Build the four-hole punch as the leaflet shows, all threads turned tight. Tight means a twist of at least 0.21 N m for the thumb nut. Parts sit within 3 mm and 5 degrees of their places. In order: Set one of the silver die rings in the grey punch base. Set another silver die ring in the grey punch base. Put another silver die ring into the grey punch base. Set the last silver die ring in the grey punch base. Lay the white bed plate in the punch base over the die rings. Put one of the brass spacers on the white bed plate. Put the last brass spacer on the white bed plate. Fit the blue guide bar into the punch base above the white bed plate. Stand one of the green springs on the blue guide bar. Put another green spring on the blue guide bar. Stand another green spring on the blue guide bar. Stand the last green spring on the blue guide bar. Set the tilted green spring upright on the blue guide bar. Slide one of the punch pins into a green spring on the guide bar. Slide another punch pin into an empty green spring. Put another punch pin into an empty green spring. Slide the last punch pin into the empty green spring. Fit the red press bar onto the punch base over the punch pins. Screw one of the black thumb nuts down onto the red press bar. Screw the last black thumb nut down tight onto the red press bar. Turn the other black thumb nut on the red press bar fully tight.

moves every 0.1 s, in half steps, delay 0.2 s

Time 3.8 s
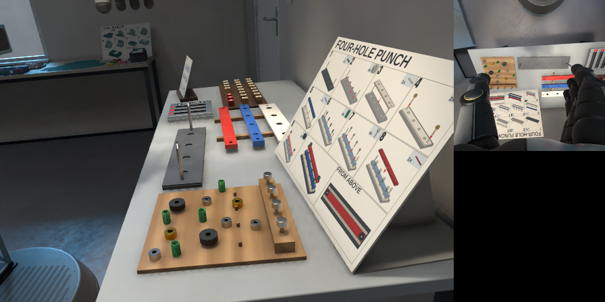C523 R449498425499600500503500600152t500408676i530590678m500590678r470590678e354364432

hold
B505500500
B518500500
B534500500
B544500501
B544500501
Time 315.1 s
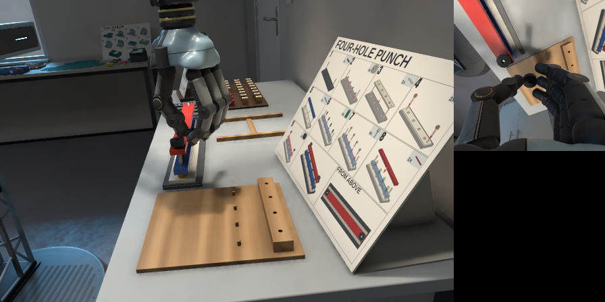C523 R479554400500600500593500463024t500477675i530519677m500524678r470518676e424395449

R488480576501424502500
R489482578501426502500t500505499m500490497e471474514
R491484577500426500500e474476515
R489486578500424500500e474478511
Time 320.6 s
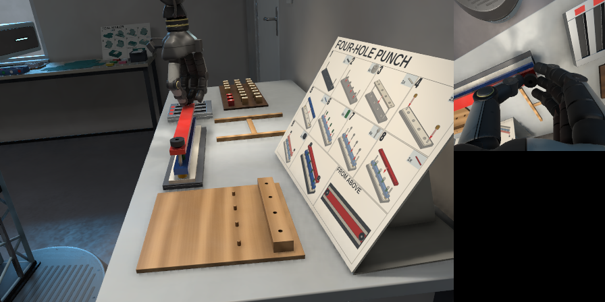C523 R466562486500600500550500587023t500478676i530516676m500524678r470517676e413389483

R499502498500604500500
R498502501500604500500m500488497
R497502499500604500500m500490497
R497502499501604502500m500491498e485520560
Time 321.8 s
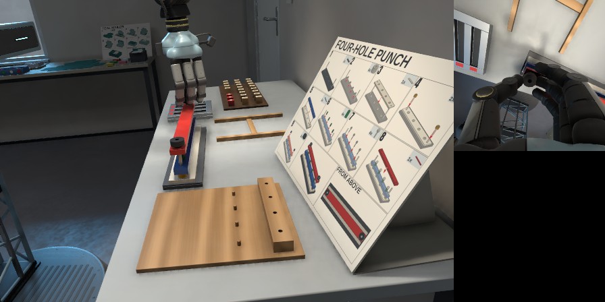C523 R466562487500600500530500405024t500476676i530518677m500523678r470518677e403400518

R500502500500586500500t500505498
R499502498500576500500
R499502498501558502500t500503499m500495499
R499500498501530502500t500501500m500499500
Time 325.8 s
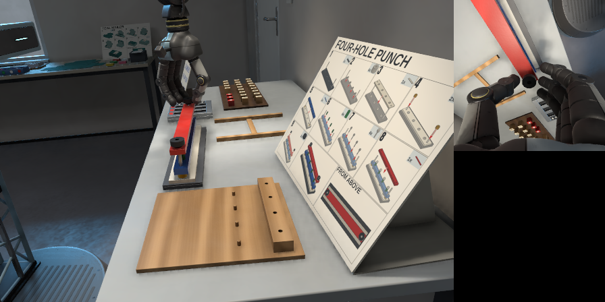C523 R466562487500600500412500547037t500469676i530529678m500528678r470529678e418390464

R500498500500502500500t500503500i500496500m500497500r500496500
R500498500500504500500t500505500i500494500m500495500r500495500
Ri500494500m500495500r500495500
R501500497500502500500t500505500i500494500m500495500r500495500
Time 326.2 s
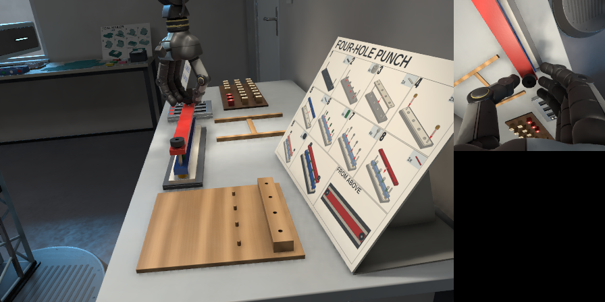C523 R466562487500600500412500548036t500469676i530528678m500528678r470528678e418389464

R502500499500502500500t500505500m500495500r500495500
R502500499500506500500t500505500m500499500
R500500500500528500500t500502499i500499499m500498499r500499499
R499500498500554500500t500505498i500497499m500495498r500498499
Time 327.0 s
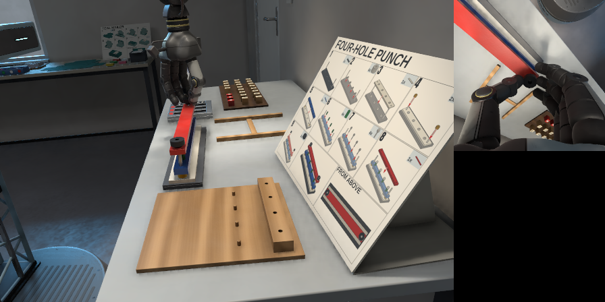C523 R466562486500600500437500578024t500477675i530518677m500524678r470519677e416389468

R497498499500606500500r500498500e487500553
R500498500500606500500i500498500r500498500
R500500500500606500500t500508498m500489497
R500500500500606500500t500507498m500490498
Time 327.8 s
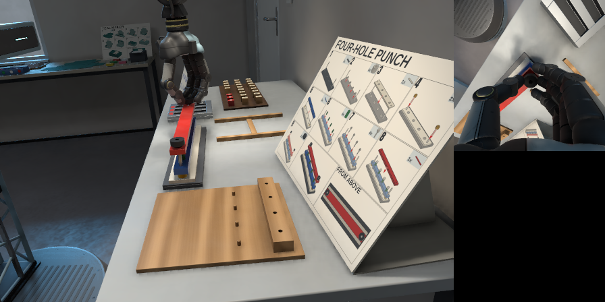C523 R465562487500600500585500552023t500478675i530514677m500525679r470515676e410391492

R499502498500604500500t500502499m500493498e485518562
R499500498501604502500
R499502498501604502500t500502499i500501500r500501500
R499502496498602501500i500501500
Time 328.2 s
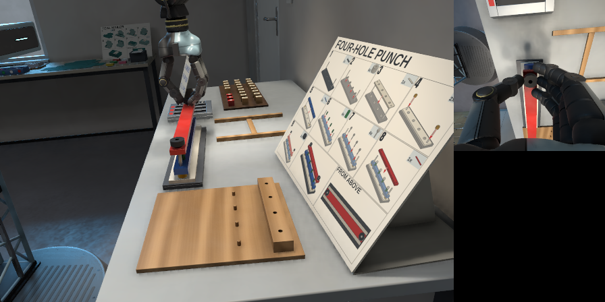C523 R466562487500600501597500476024t500477676i530515677m500524679r470517677e407394504

R497502499498600501500m500493498
R497502499500598500500t500505499e483526555
R497502499500594500500t500506499i500499500m500492498r500499500
R497500499501592502500t500507498
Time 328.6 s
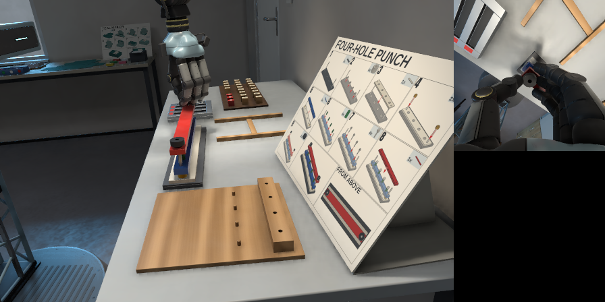C523 R466562487500600500553500415025t500476676i530516678m500524679r470517677e404399516

R497502499501592502500
R499502498500592500500t500505498m500493498e487532547
R499502498500590500500t500504499
R497502499500578500500i500501500m500494498r500501500
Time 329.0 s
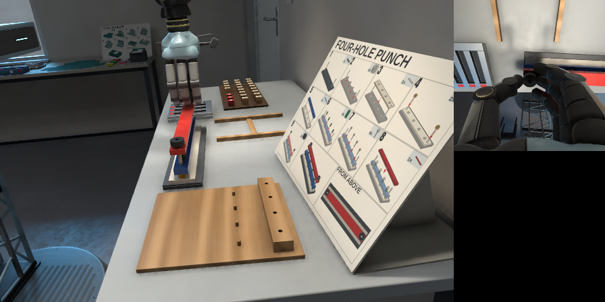C523 R466562487500600500486500401024t500476676i530515677m500524679r470517677e401405526

R499502496501562502500t500503499m500496499
R497500499500536500500t500501500i500501500m500499500r500501500e495516521
R497502499498514501500t500500499m500501500
Rm500501500
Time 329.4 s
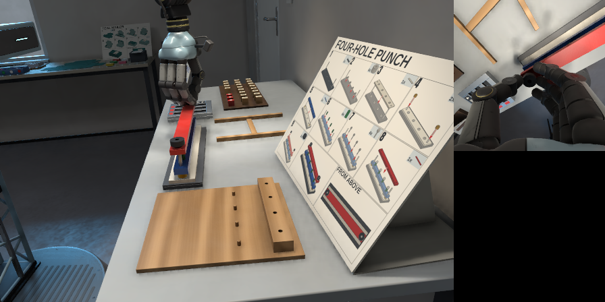C523 R466562487500600501438500422025t500475676i530516677m500523679r470517677e399409531

R499502496500500500500t500499500i500501500m500501500r500501500
R499500496500502500500i500502500m500502500r500502500
R497498499500496500500t500497500i500504500m500504500r500504500
R499498498500472500500t500494499i500510500m500506499r500509500
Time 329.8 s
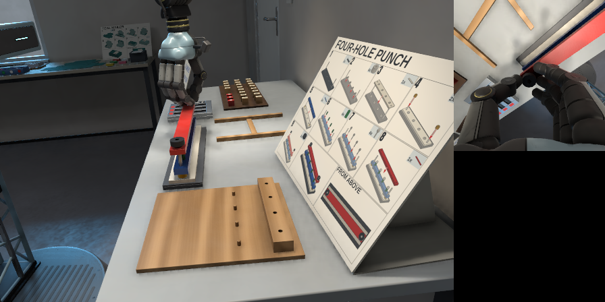C523 R466562487500600500435500424027t500474676i530516678m500524679r470517677e399410532

R499496498500444500500t500493499i500510500m500504499r500509500
R499496498500424500500t500496500m500501500r500507501
R501498502500414500500t500500501e510474463
R500500500500410500500t500502500i500502500m500499500
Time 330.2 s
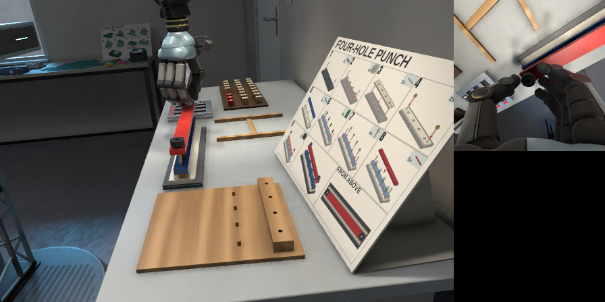C523 R466562486500600500452500412037t500469676i530525678m500529678r470525677e400407529

R500498500500408500500
R499498498500406500500e513474457
R500498500500404500500
R500500500500402500500
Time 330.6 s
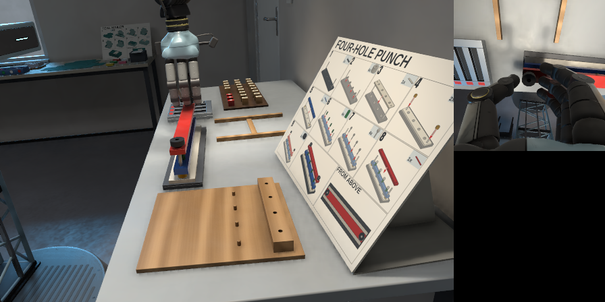C523 R466561487500600500517500401037t500468676i530528678m500529678r470528678e402401520

R501498497500402500500
R499500498500402500500
R501500502500400500500e513482453
R500500500500398500500
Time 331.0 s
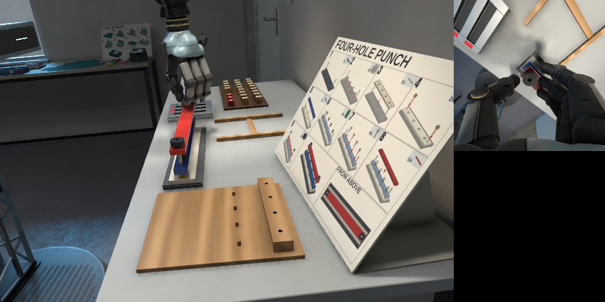C523 R466561486500600500578500438037t500469676i530529678m500529678r470528678e405396509

R500498500500396500500
R499498498500394500500
R500500500500392500500
R500500500500392500500e513490451
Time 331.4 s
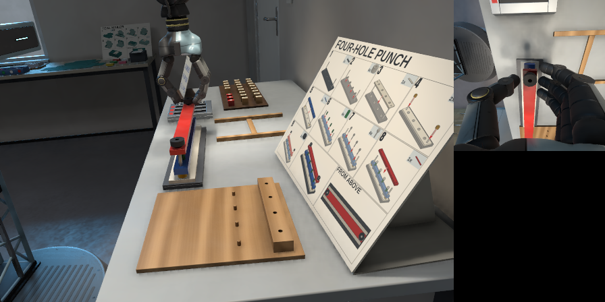C523 R466561487500600500600500510037t500469676i530529678m500529678r470528678e408392498

R502500499500392500500
R500500500500392500500
R500498500500394500500
R499498498500394500500
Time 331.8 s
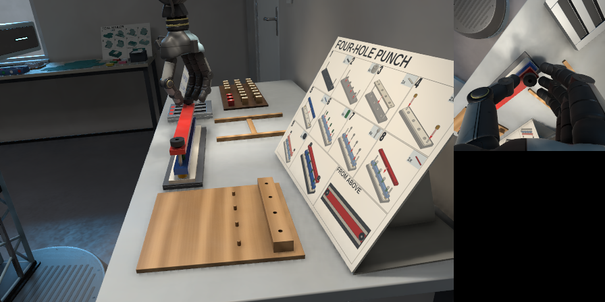C523 R466561487500600500552500585037t500469676i530529678m500529678r470528678e412389484

R500500500500392500500
R500500500500392500500e510500454
R500500500500394500500
R498500501500396500500
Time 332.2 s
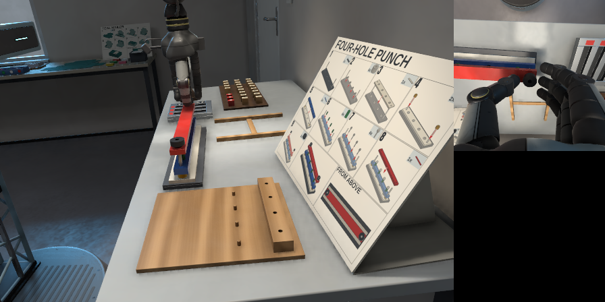C523 R466561487500600500484500599037t500469676i530529678m500529678r470528678e414389475

R499502498500408500500
R499504498500428500500
R500504500500460500500
R500502500500486500500
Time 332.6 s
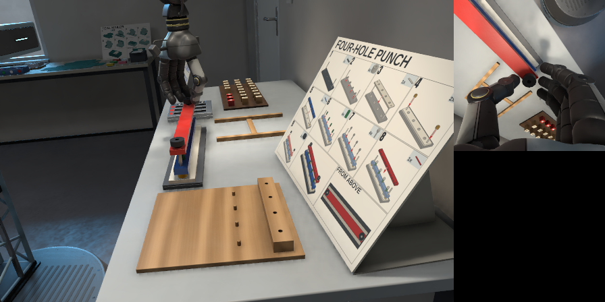C523 R466562486500600500420500560037t500469676i530529678m500529678r470528678e417389466

hold
hold
Rt500503500i500498500m500496500r500497500
R500500500500504500500t500505500i500494501m500494500r500495500
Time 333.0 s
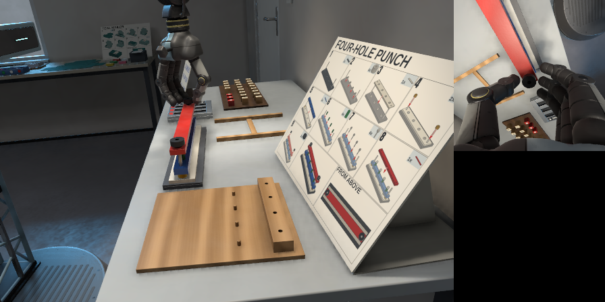C523 R466562486500600500410500544037t500469676i530529678m500529678r470528678e418390463

R502498499i500491500r500495500
Rt500505500i500496500m500494500r500495500
R502500499502502499500t500505500i500496500r500495500
R502500499502508499500m500499499
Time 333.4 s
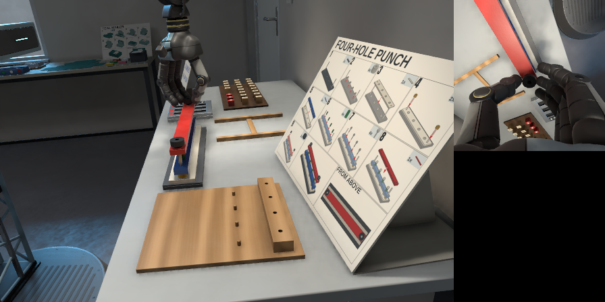C523 R466562486500600500411500546028t500473676i530522678m500524678r470524678e418390463

R500500500500530500500t500503499m500497498r500499499
R500500500500556500500t500506498i500497499m500493498r500498499
R500500500500580500500t500509496i500496498m500491497r500497498e490496546
R499500498500598500500m500492498
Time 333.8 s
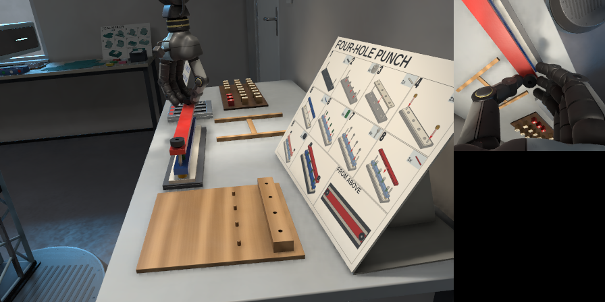C523 R466562486500600500419500559025t500476676i530520678m500524678r470520678e417390464

R497500499500608500500t500509497i500496499m500490498r500496499
R497500499500608500500
R497500499500608500500m500489497
R498500501500608500500m500488497
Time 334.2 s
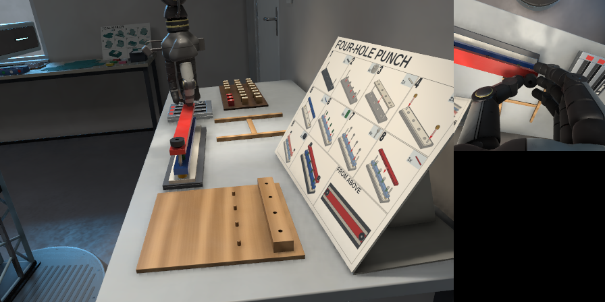C523 R466562486500600500480500598023t500478675i530516676m500524679r470516676e415389474

R498500501500608500500e485506560
R498500501501608502500
R500500500501608502500t500506498m500490497
R499500498500608500500i500501500m500489497r500501500
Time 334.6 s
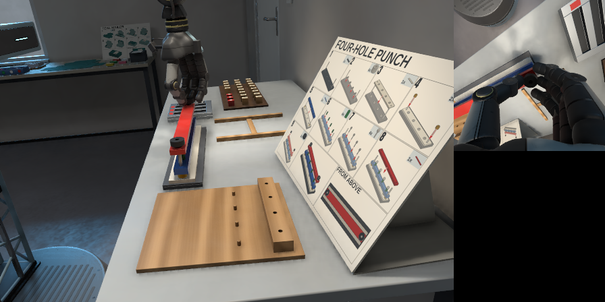C523 R465562486500600501558499582023t500478675i530515676m500524679r470515676e412389484

R499500498498608501500
R499500498499608503500t500505499m500490498r500501501e483518567
R499500498501606502500m500489497
R497500499500604500500
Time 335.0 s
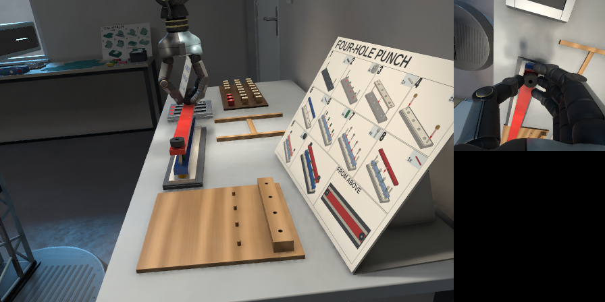C523 R465562487500600500599500514023t500478675i530515676m500524679r470516676e409391496

R497502499500602500500t500506498m500491498
R497502499498598501500t500505498i500501501m500492498r500501500e485524560
R497502497499596503500t500504499
R497502499501596502500e485528554
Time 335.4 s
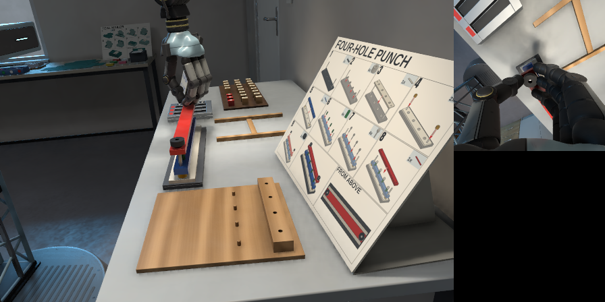C523 R466562487500600501580500440024t500477676i530515676m500524679r470516677e406395507

R497502497500594500500
R497502497500594500500t500504499m500493498
R497502497501594502500i500501500e488530546
R497502499501592502500t500504498r500501500
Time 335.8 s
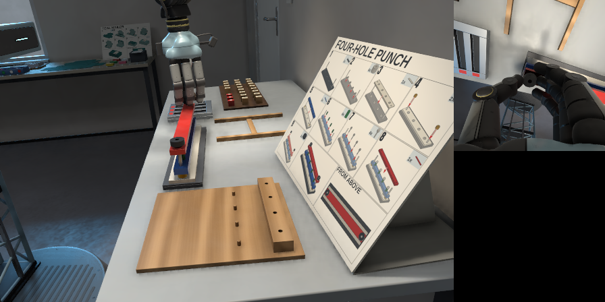C523 R466562487501600500512500401024t500476676i530517677m500523679r470517677e402402521

R497502499498590501500
R497502499500582500500
R497502499501570502500t500504499e492526532
R497502499501546502500t500502499m500497499
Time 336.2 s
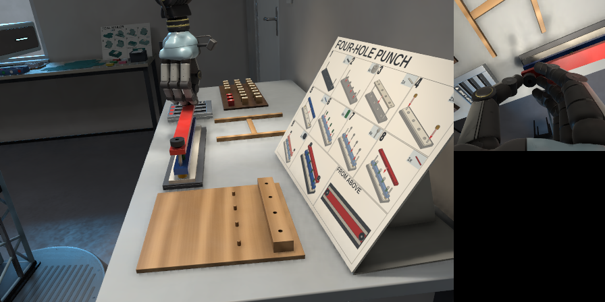C523 R466562487500600500454500411024t500476676i530517677m500523679r470518677e400407528

R497502499500520500500t500501500m500501500
R497500497500506500500t500499500i500501500
Rm500501500r500501500
R497502499500502500500t500499500i500502500m500501500r500502500
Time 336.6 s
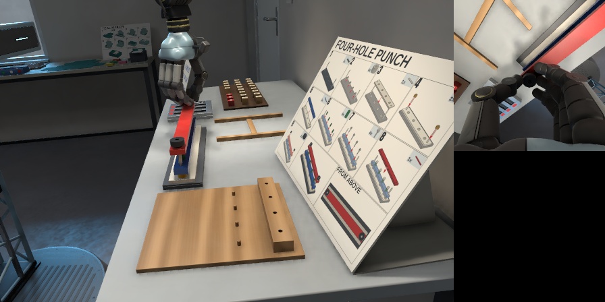C523 R466562487500600500431500428026t500475676i530517677m500524679r470518677e399410533

Rt500499500i500503500m500503500r500503500
R497498499500482500500t500495500i500507500m500505500r500507500
R499494498498454501500t500493500i500509501r500508501
R499494498498430501500r500507501e506478475
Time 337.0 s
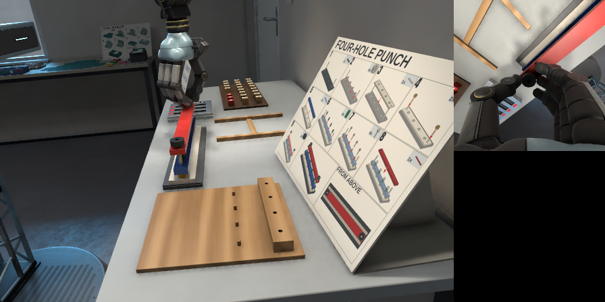C523 R466562487500600500431500428030t500473676i530520677m500526679r470520677e399410533

R500498500500416500500t500499499m500501499
R500500500500410500500i500502500e512472460
R499498498500408500500t500502500
R500498500500408500500t500501500r500501500e511474458
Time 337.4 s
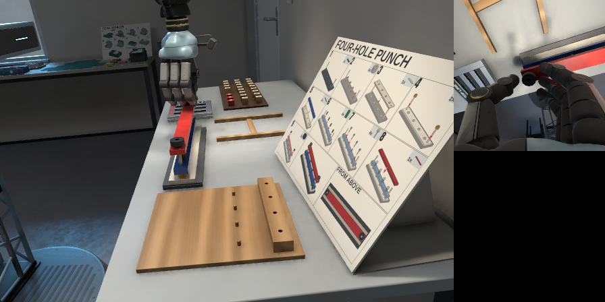C523 R466561487500600500478500402038t500468676i530528678m500529678r470527678e400406527

R502500499500408500500
R500500500500406500500
R499498498500404500500e513476453
R499498498500402500500
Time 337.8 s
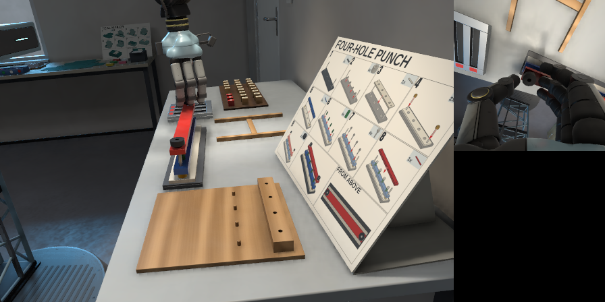C523 R466562487500600500546500411037t500469676i530528678m500529678r470528678e403400518

R500500500500400500500
R500500500500398500500
R500498500500396500500
R500498500500394500500e515484451
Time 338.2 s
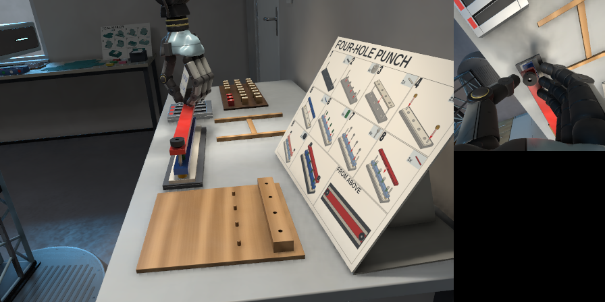C523 R466561486500600500594500466037t500469676i530528678m500529678r470529678e406395507

R500500500500392500500
R500500500500392500500
R499498498500392500500
R501498497500390500500
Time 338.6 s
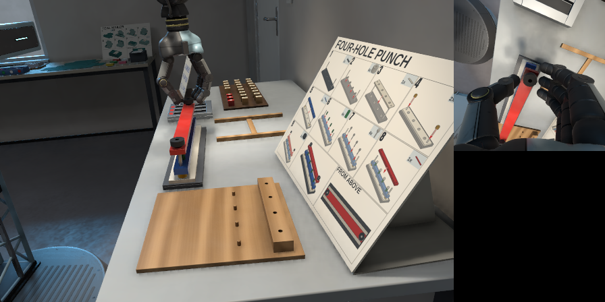C523 R466561487500600500590500544037t500469676i530528678m500529678r470529678e409391496

R500500500500390500500
R500500500500392500500e512496456
R500500500500392500500
R500500500500392500500
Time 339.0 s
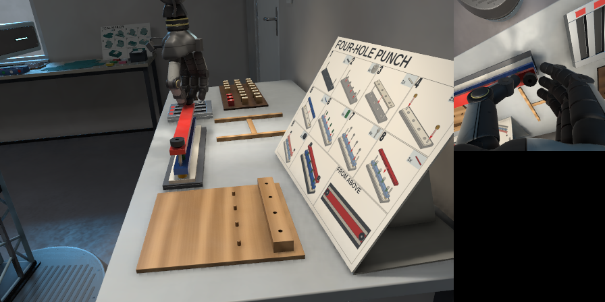C523 R466561486500600500528500596037t500469676i530528678m500529678r470529678e412389483

R501500497500392500500
R500498500500390500500
R499500503499398498500
R500504500499416498500
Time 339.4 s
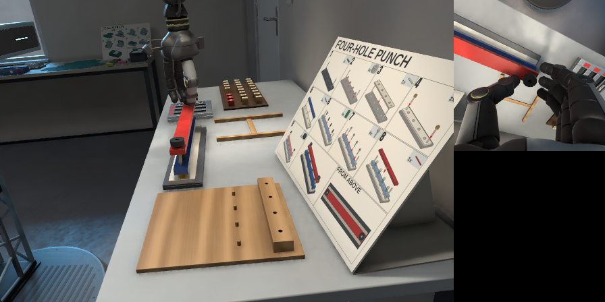C523 R466561486500600500449500586037t500469676i530528678m500529678r470529678e415389473

R499506498500440500500e509506476
R499504498500470500500
R500500500500492500500
hold
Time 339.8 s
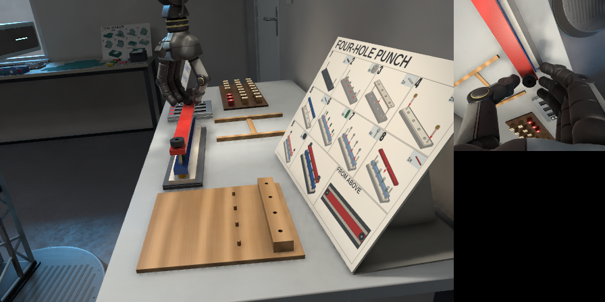C523 R466562486500600500411500545037t500469676i530528678m500529678r470529678e417389465

hold
R500500500500502500500t500501500i500499500m500499500r500499500
R500500500t500504500i500495500m500495500r500496500
R500500500500502500500t500505500r500495500
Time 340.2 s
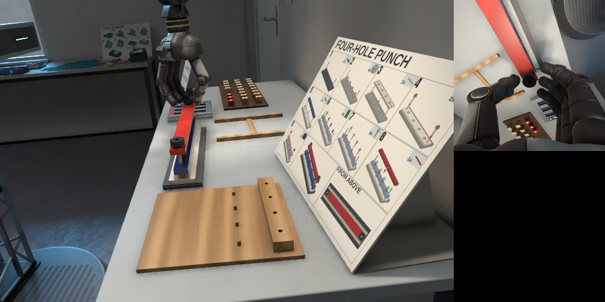C523 R466562486500600500411500545037t500469676i530528678m500529678r470529678e417389465

R501500497500504500500i500495500m500495500r500495500
Rt500505500i500495500m500495500r500495500
R500500500500506500500t500505500i500496500m500499500r500495500
R500500500500528500500t500500501i500499500r500500499
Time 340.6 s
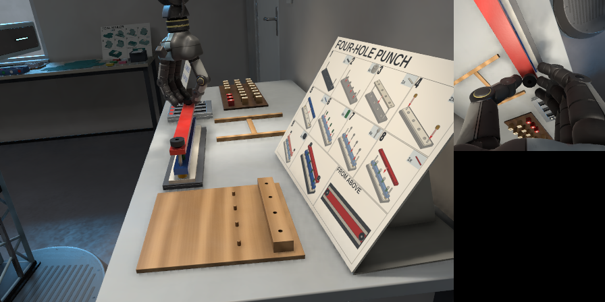C523 R466562486500600500411500546028t500473676i530523678m500525678r470524678e417389465

R499500498500556500500t500503499i500499499m500497499r500499499
R500500500500582500500t500507497i500497499m500494498r500498499
R499500498500600500500t500510496i500496498m500493498r500496499
R500500500500608500500
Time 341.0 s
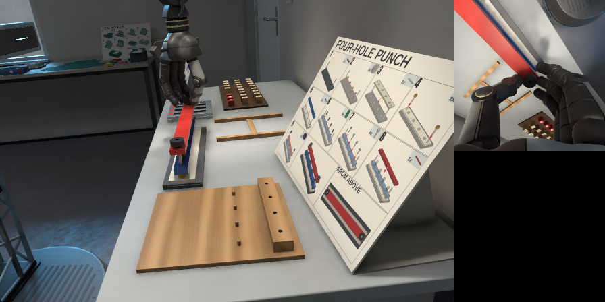C523 R466562486500600500435500576025t500476676i530520677m500524678r470521677e416389469

R498498501502610499500t500509497i500497499m500491498r500496499e487500553
R498498501502610499500
R500498500500608500500i500498500
R500500500501608502500m500490497
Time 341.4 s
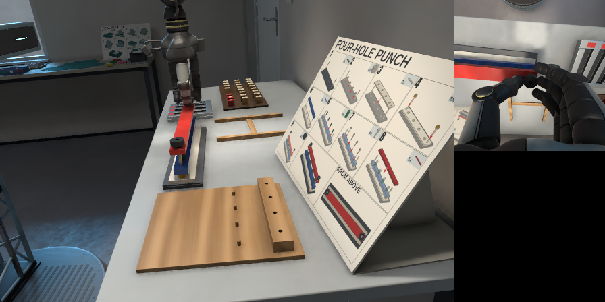C523 R465562486500600500502500600024t500478675i530517676m500525678r470517676e414389477

R500500500500608500500m500489497r500499500
R500500500500608500500i500499500e483510561
R500500500500608500500
R501500497501610502500
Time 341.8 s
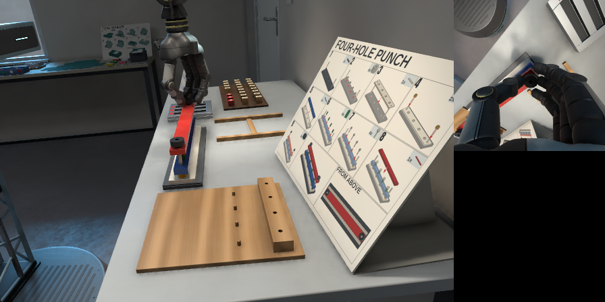C523 R465562487500600500574500567023t500478675i530515676m500525679r470515676e412390488

R501500497501610502500
R499500498498606501500t500507498
R499500498498604501500i500501500m500490497e482522565
R499500496500602500500
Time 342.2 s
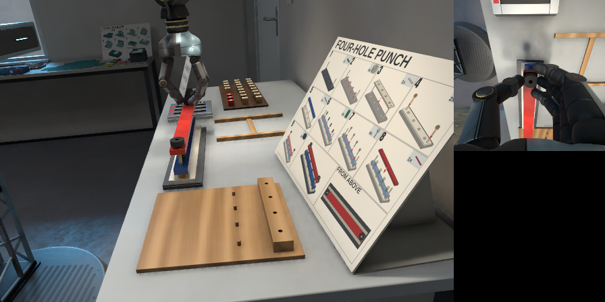C523 R465562487500600501600500492023t500478675i530515676m500525679r470515676e409393500

R499500496500600500500t500506498
R499500496501598502500r500501500e483528556
R497500497501596502500
R497500497499594503500i500500501m500491498r500501501
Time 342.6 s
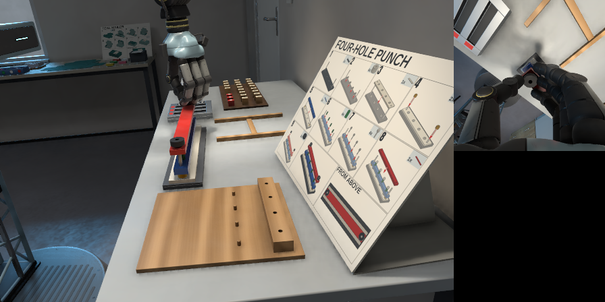C523 R466562487501600501566500425024t500478675i530515676m500524679r470515676e405397512

R496500495498592501500
R497502497500590500500e487528547
R497502497500590500500
R497502497501590502500
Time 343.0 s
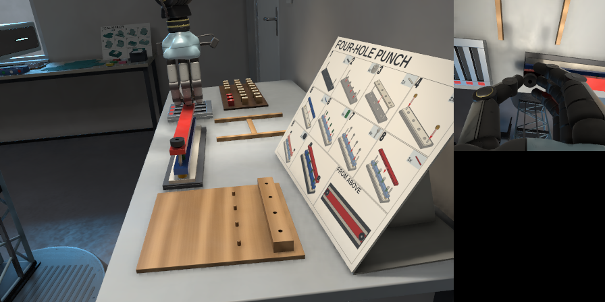C523 R466562487501600500502500400024t500477675i530516677m500524679r470516677e402403522

R495502498501584502500t500506499
R495500498501574502500t500505499m500492498e490528533
R495502498501550502500t500503499m500496499
R496502499498522501500t500501499m500501500
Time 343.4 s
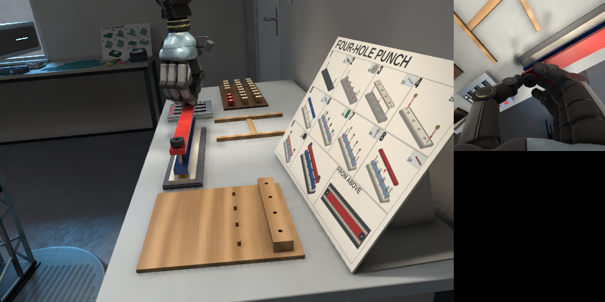C523 R466562487501600500441501419024t500477676i530516677m500524679r470516677e399409531

R495502498500506500500t500500499i500501500r500501500
R495502498500502500500m500501500
Rt500499500i500502500m500501500r500502500
R495500498i500503500m500502500r500503500
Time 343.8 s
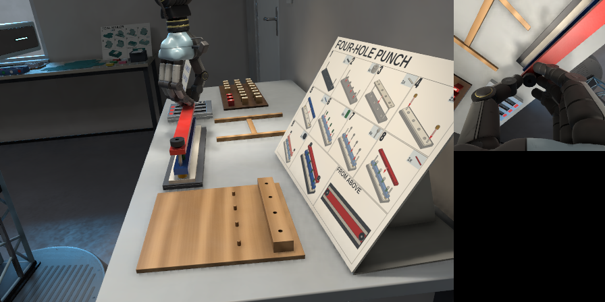C523 R466562487501600500428501431026t500475676i530516677m500525679r470517677e398411534

R497498497501484502500t500495500i500507500m500505500r500507500
R497496499501458502500t500493500i500510501r500510501
R499494498500434500500t500493499i500509501m500503499
R500496500499418498500t500497500e507476470
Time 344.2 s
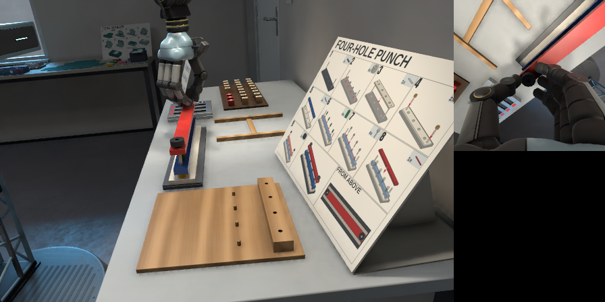C523 R466562486500600500434500425033t500472676i530521677m500528679r470521677e398411533

R500498500498412501500t500501500i500503500m500500499r500503500
R500500500498410501500
R500500500500410500500i500501500r500501500
R499498498500408500500e514472455
